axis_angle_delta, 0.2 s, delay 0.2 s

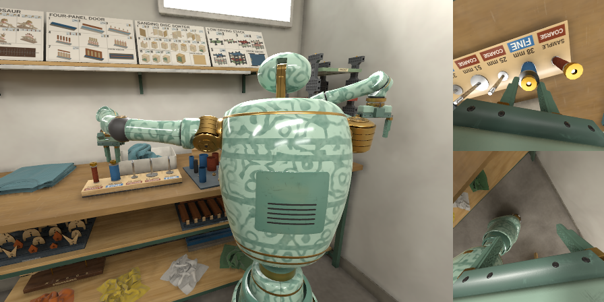R 319 -418 267, 0 0 -100, 0 -100 0, 110. L 329 745 137, 0 1 -100, 9 100 1, 38. Base. Camera -638 124 445, 96 7 -26, 7 -100 -1

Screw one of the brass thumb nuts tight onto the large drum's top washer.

right position: 0.0 0.0 0.0
left position: 0.0 -0.1 0.0; rotation: 0.00 0.00 1.00 51.3
base: 0.0 0.0 0.0
